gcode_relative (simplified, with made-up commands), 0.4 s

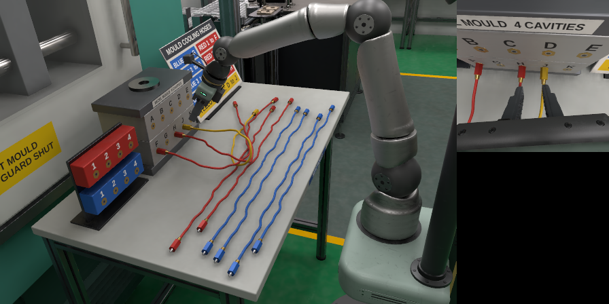R 609 -34 121, 50 7 -86, 14 -99 0, 30. Base. Camera 47 943 664, 37 -77 -52, -92 -39 -8

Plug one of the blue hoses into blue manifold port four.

G91 G1 X-61.5 Y64.2 Z11.2 A-0.4 B0.2 C15.6 S29.7
